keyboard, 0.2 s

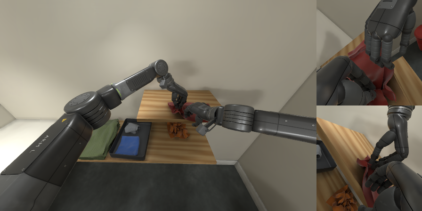R 155 353 375, -5 93 36, -44 -34 83, 36, tips 15 21 124, 21 72 125, 4 72 125, -12 73 121, -27 74 109. L 106 332 454, 2 100 0, -100 2 -3, 0, tips 13 -41 124, 17 -53 126, 4 -50 125, -13 -47 121, -28 -49 110. Base. Head 0 35. Camera 707, 0 58 81, 100 0 0

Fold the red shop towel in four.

R> a1 f4 w4
